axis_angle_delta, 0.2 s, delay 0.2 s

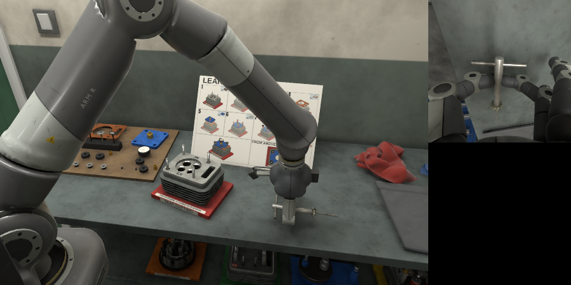R 349 -513 38, 13 -10 -99, 97 -18 15, 6, tips 0 -18 157, 30 95 177, 0 11 158, -30 95 176. Base. Camera -267 -322 622, 86 1 -52, 1 -100 0

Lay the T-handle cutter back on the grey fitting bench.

position: -0.7 -1.2 -3.4; rotation: -0.99 0.14 -0.05 3.7; gripper: 0.0; thumb: 0.0 2.1 -1.3; index: 0.0 0.0 0.0; middle: 0.0 -3.2 -2.5; ring: 0.0 0.1 0.0
base: 0.0 0.0 0.0
